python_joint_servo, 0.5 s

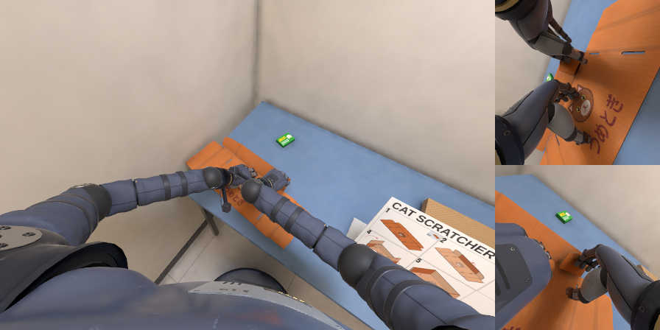R joints 26 1 -67 73 -21 -86 95, 495 0 49, 12 -7 -99, 86 -49 14, 48, tips 15 15 124, 21 77 125, 4 79 125, -13 79 122, -28 81 109. L joints 30 36 -72 84 24 -26 1, 497 119 17, 28 11 -95, -53 85 -5, 83, tips 11 5 123, 21 -92 126, 4 -92 125, -12 -94 122, -28 -96 107. Torso joints 853. Base. Head 12 57. Camera 113 14 771, 53 11 -84, 21 -98 0
right.servo_j([0.458, 0.018, -1.167, 1.268, -0.358, -1.503, 1.665])
right.gripper.move(0.048)
right.move_thumb(0.015, 0.015, 0.124)
right.move_index(0.021, 0.077, 0.125)
right.move_middle(0.004, 0.079, 0.125)
right.move_ring(-0.013, 0.079, 0.122)
right.move_little(-0.028, 0.081, 0.109)
left.servo_j([0.524, 0.621, -1.252, 1.474, 0.419, -0.459, 0.024])
left.gripper.move(0.083)
left.move_thumb(0.011, 0.005, 0.123)
left.move_index(0.021, -0.092, 0.126)
left.move_middle(0.004, -0.092, 0.125)
left.move_ring(-0.012, -0.094, 0.122)
left.move_little(-0.028, -0.096, 0.107)
torso.move(0.853)
base.move(0.000, 0.000, 0.000)
head.move(0.209, 1.000)

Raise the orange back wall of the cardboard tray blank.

right.servo_j([0.400, 0.040, -1.210, 1.423, -0.388, -1.628, 1.679])
right.gripper.move(0.049)
right.move_index(0.021, 0.079, 0.125)
right.move_middle(0.004, 0.079, 0.126)
right.move_ring(-0.013, 0.080, 0.121)
left.servo_j([0.526, 0.638, -1.250, 1.488, 0.428, -0.460, 0.024])
left.gripper.move(0.081)
left.move_thumb(0.015, 0.002, 0.125)
left.move_index(0.021, -0.096, 0.125)
left.move_middle(0.004, -0.096, 0.125)
left.move_ring(-0.012, -0.096, 0.122)
left.move_little(-0.028, -0.097, 0.106)
